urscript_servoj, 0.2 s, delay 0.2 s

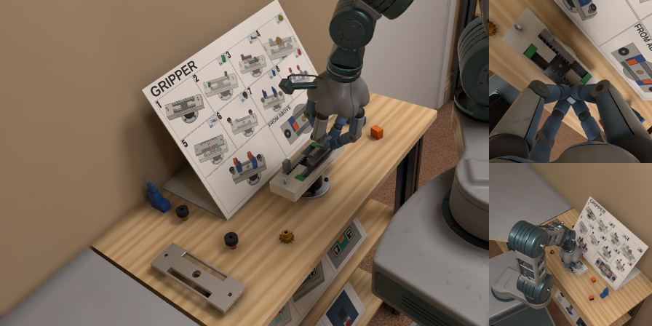R joints 54 -87 -6 147 5 27 112, 398 -14 106, 21 4 -98, 12 -99 -1, 8, tips 0 -12 158, 12 0 157, 0 15 158, -12 0 157. Torso joints 586. Base. Camera -123 581 722, 62 -46 -64, -68 -72 -14
servoj([0.9494, -1.5131, -0.0969, 2.5623, 0.0874, 0.4786, 1.9632])
rq_move(242)
set_thumb([0.000, -0.012, 0.158])
set_index([0.012, 0.000, 0.157])
set_middle([0.000, 0.015, 0.158])
set_ring([-0.012, 0.000, 0.157])
set_torso([0.586])
set_base([0.000, 0.000, 0.0000])

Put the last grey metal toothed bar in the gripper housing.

servoj([1.0091, -1.5868, -0.0826, 2.5855, 0.0955, 0.3925, 1.9512])
rq_move(255)
set_thumb([0.000, -0.001, 0.153])
set_index([-0.003, 0.000, 0.149])
set_middle([0.000, -0.001, 0.149])
set_ring([0.002, 0.000, 0.150])
set_base([0.000, 0.000, 0.0001])
